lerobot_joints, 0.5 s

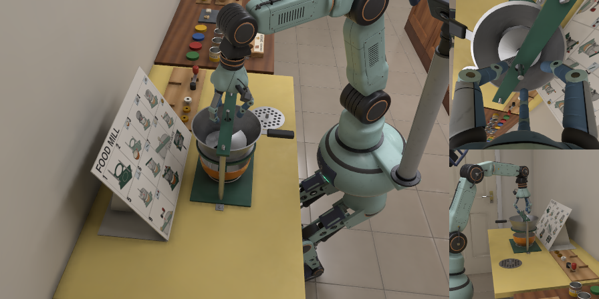R joints -10 5 81 -4 80 31, 457 65 242, 6 -3 -100, 93 -35 7, 63, tips 0 -39 146, 34 20 147, -34 20 147. Torso joints 161. Base. Camera 682 814 882, -21 -67 -71, -97 26 4
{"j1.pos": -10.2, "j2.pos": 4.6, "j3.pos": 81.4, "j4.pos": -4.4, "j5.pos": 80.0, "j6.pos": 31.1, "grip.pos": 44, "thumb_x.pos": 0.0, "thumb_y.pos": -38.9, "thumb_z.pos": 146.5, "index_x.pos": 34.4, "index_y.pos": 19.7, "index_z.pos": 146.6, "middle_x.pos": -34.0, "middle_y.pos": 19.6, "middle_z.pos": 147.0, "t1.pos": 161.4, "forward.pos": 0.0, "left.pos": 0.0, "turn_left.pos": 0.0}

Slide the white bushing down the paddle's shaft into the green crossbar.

{"j1.pos": 3.7, "j2.pos": 6.3, "j3.pos": 77.2, "j4.pos": -0.3, "j5.pos": 82.8, "j6.pos": -2.8, "grip.pos": 26, "thumb_x.pos": 0.0, "thumb_y.pos": -30.9, "thumb_z.pos": 146.3, "index_x.pos": 26.0, "index_y.pos": 14.5, "index_z.pos": 146.2, "middle_x.pos": -26.3, "middle_y.pos": 15.4, "middle_z.pos": 146.5, "t1.pos": 161.4, "forward.pos": -0.1, "left.pos": 0.0, "turn_left.pos": 0.0}
